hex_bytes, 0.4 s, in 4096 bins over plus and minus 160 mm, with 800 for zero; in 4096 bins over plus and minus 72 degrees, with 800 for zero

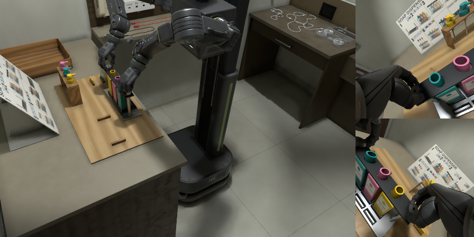R -294 745 1196, 1 100 0, -72 1 -69, 18, tips 13 24 104, 20 54 105, 4 55 105, -9 33 52, -18 33 47. L -181 746 1005, 1 100 1, 77 -2 63, 17, tips 16 -24 104, 19 -54 105, 5 -55 104, -8 -34 51, -17 -33 46. Base. Camera 1698, 3 66 75, 100 -4 0

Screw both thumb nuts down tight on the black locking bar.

8008028037FE801BF9F3A7DF6FB88E81188E83880788684B8028047E37F98077E87FB7FC7FD8007F5C10F0A7DE8D985780E7978208057A282B8018017F17FD7FF7EE800800800
